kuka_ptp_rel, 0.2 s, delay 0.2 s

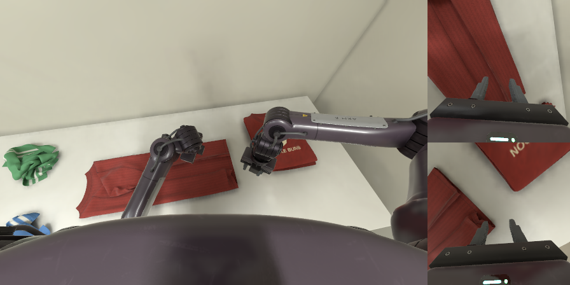R joints 77 46 -102 116 -73 -19 5, 371 -156 913, 3 1 -100, -44 -90 -3, 47. L joints 1 6 -21 112 -41 -96 -46, 447 84 928, 32 5 -95, 90 -31 29, 46. Torso joints 825. Base. Head 0 58. Camera 124 -1 1521, 53 0 -85, 0 -100 0

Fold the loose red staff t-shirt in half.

R: PTP_REL {A1 0.08, A2 -2.43, A3 -1.09, A4 -1.05, A5 0.56, A6 -0.04, A7 -3.53}
L: PTP_REL {A1 2.53, A2 -1.69, A3 -0.20, A4 -3.72, A5 -2.76, A6 -0.01, A7 -5.31}
SET_torso({t1 1.2})
